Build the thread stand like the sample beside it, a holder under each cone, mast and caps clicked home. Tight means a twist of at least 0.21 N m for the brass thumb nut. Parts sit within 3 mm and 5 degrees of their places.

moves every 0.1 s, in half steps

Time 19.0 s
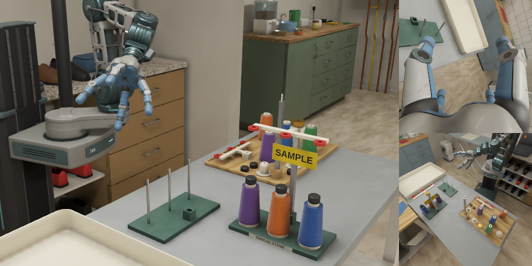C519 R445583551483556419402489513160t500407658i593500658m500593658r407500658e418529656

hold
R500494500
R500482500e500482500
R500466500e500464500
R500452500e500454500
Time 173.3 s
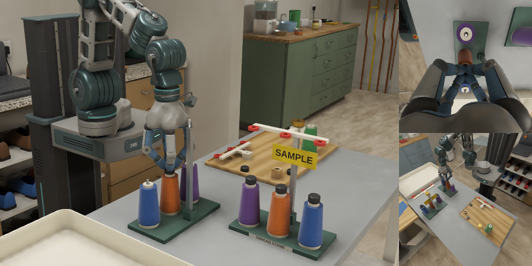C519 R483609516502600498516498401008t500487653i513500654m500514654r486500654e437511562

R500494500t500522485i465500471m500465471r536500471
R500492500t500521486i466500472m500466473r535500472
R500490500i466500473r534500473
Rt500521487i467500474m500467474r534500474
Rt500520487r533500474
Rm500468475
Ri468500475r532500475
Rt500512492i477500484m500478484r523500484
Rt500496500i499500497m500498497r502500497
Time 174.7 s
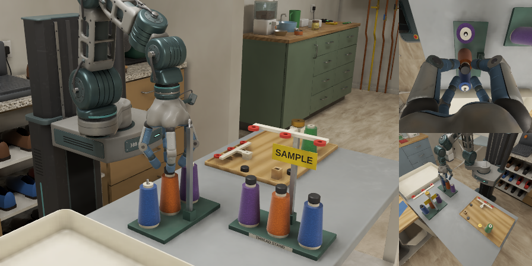C519 R483608516502600498516498401041t500470658i530500658m500530657r470500658e437511563

hold
hold
R500478500
R499452502
R501426503
R505412504499500497500
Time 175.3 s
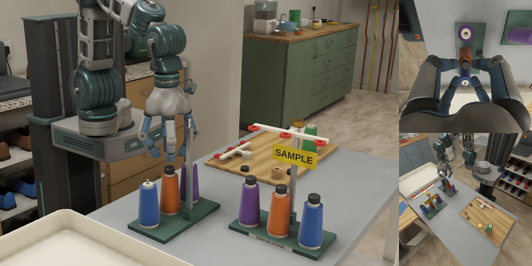C519 R483601516502600498516498401041t500470658i530500658m500530657r470500658e434510566

R513404511496500492500
R524404522493500485500t500499500i501500500m500501500r499500500
R539412533489500477500
R551422540487500472500
R556430544486498467500e456506533
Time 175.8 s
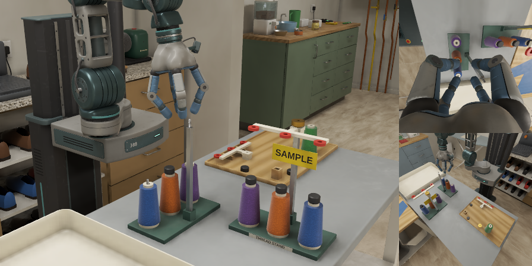C519 R490577521516598491515489402042t500469658i531500658m500530657r469500658e426510576

R557434547487498465500
R556436546487498465500
R557438547487500465500
R561442550487500465500
R562450552489498466500
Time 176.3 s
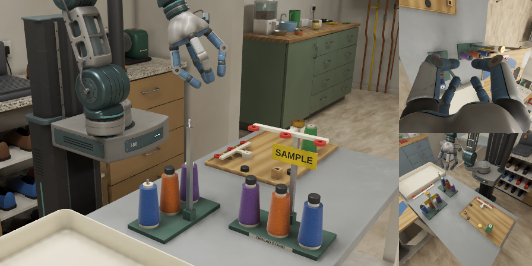C519 R506559533544587480510473404043t500469658i531500658m500531657r469500658e415514583

R567478561495496473500
R569510568503496480500
R564538570510496491500
R554556567513496500500
R545570563512496513500
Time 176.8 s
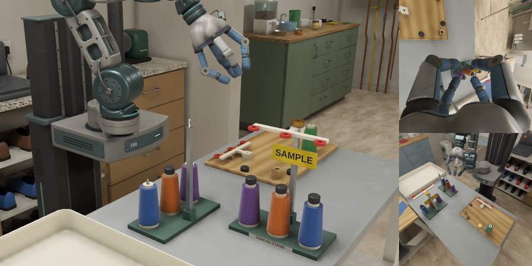C519 R524561552559579483508473404043t500469658i531500658m500531657r469500658e417517581

R536576560513498522500e560482477
R528578557512498530500
R521578553508500535500
R522576551508500537500
R520578550508500535500
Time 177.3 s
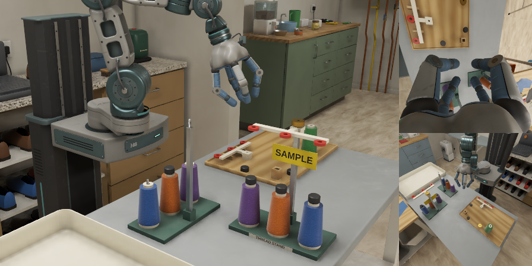C519 R531582567536593491514486402043t500469658i531500658m500531657r469500658e437512578

R518578549508500535500
R520576550508500535500
R521574548508500535500
R518572543508498531500
R511562529506498519500
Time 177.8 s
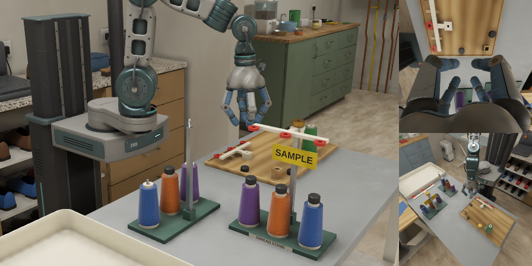C519 R536603580504600499517498401043t500469658i531500658m500531657r469500658e466511581

R505550515503500510500
R500530506
R500514500
R500504500
hold
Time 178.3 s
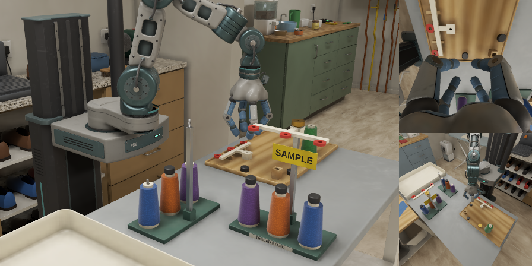C519 R536610582500600500517500401043t500469658i531500658m500531657r469500658e472512582

hold
R500522500
R500546500
R500568500
R500578500
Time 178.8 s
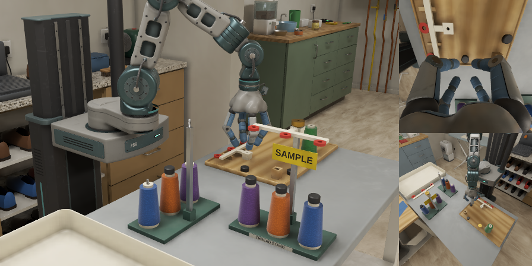C519 R536619582500600500517500401043t500469658i531500658m500531657r469500658e477513582

R500576500
R500566500
R497552501
R498538499
R500524500
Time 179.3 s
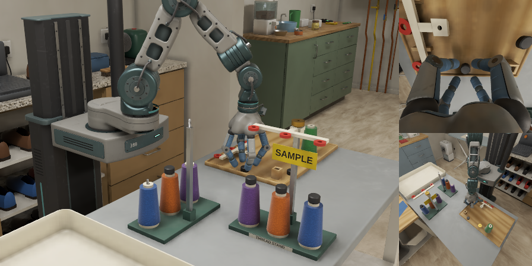C519 R536635582500600500517500401043t500469658i531500658m500531657r469500658e487517582

R500512500
hold
hold
hold
Rt500505500i495500500m500495500r506500500
hold
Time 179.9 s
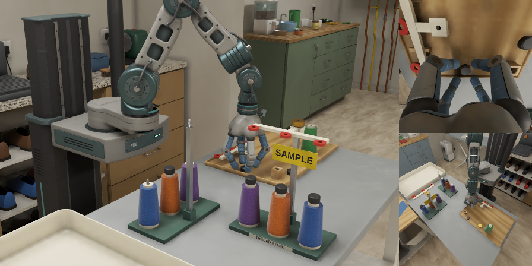C519 R536636582500600500517500401041t500470658i530500658m500530657r470500658e488517582

Rt500505500i495500500m500495500r506500500
Rm500498500r502500500
Rt500505498i493500497m500494497r507500497
Rt500503500i497500500m500497500r502500500
Rt500505498i492500497m500492497r509500497
Rt500509496i486500494m500486494r515500493
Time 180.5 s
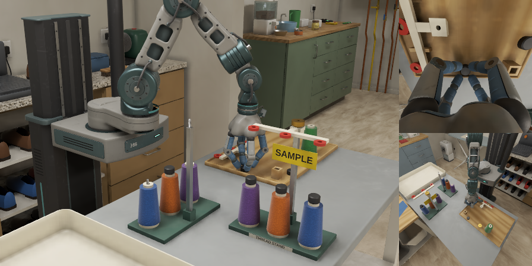C519 R536636582500600500517500401025t500478657i522500656m500522656r479500657e488517582

R504500506t500499501i501500501m500501501r498500501
R510500514
R513500517
R509500512m500505502r494500502
R505500504t500495500i506500501m500508502r494500501
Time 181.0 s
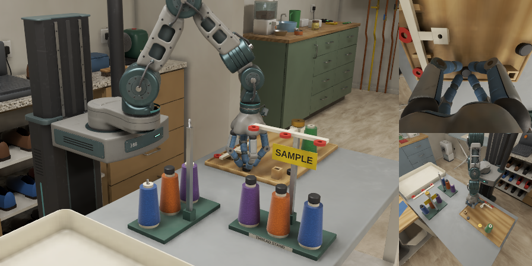C519 R538636585500600500517500401025t500477658i522500657m500521657r478500657e489518584

Rt500496500m500509501
Ri504500500m500505501r497500500
Rm500501500
R498504499
R498510499m500498500
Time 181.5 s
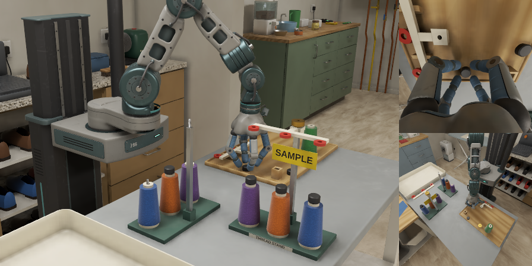C519 R538636585500600500517500401036t500473658i527500658m500528658r473500658e490518584

R499510497
R499508497
hold
hold
Rt500505500i495500500m500494500r506500500
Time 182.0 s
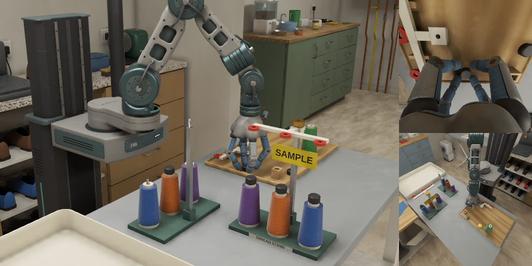C519 R538638585500600500517500401034t500473658i527500657m500527658r473500658e491518583

hold
Rt500506500i495500500m500494500r506500500
Rt500506500i495500500m500494500r506500500
Rt500503500i495500500m500496500r506500500
Rt500502499i499500500m500497499r502500499
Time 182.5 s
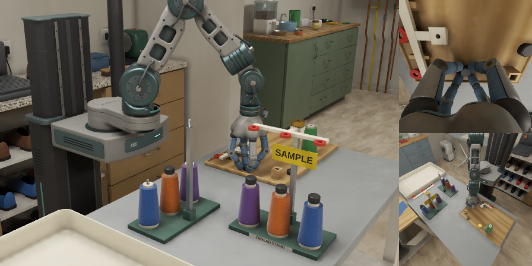C519 R538638585500600500517500401022t500479659i521500658m500521659r480500659e491518584

Rt500507496i491500495m500488494r510500494
Rt500513493i482500490m500480489r518500489
Rt500516492i477500487m500475486r524500487
Rr522500488
hold
Ri479500488
hold
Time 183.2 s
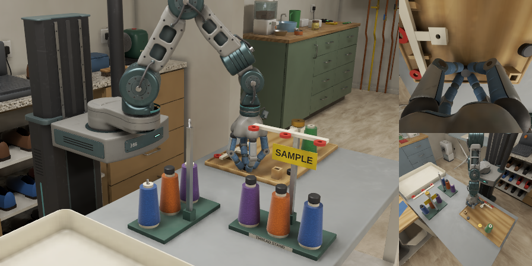C519 R538638585500600500517500401019t500481657i520500657m500520658r481500657e491518584

R500496500
R500478500
R499454497
R495430490500498496500
R490416479498498489500
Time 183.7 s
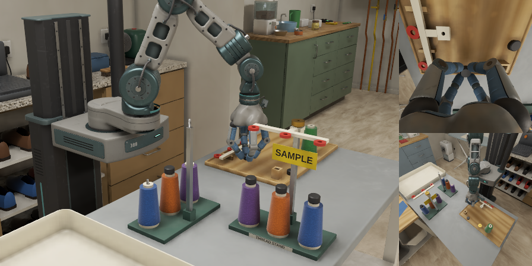C519 R538627583503600500518499402019t500481657i520500657m500520658r481500657e484515583

R483412464498496478500
R480414450496494471500e376478472
R476416442493492468500e370486471
R475416440493492468500
R477418440493492466500
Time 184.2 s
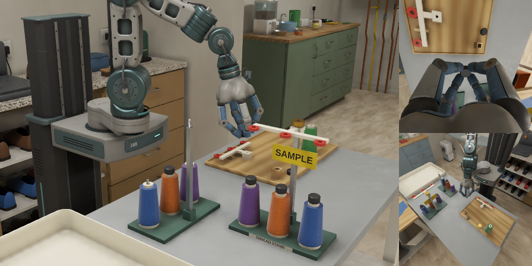C519 R533604569531595496522488403019t500481657i520500657m500520658r481500657e452510577

R477418440493492466500
R477418440491492467500
R478424439490492469500
R478450426490492475500
R476482414489494483500
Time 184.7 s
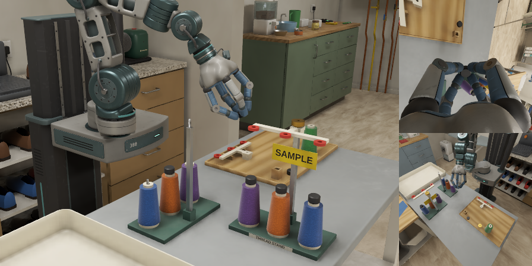C519 R527586551556583491524474407019t500481657i520500657m500520658r481500657e426512578

R468510418491494501500
R459522432494494517500
R450520452498496529500
R445512469502496535500
R442508479506498536500
